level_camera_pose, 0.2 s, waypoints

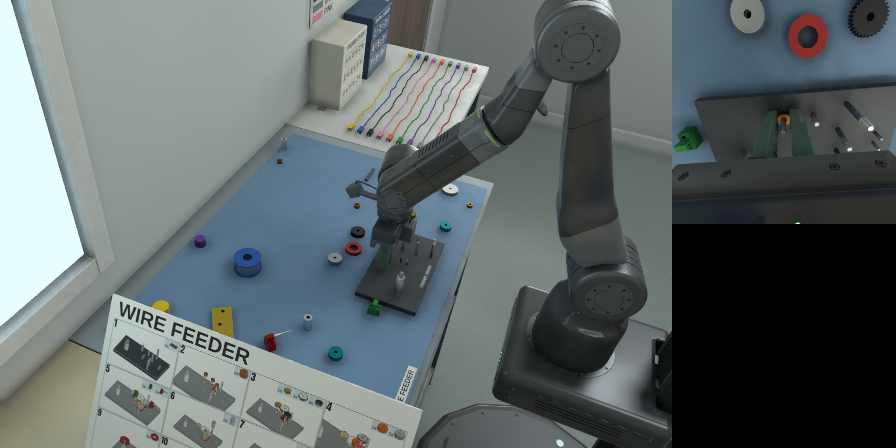R 156 803 851, -2 100 0, 39 1 92, 12. Base. Camera 1688, 4 64 77, 100 -7 0
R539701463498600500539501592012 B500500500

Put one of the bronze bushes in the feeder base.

R539701463500600500539500592022
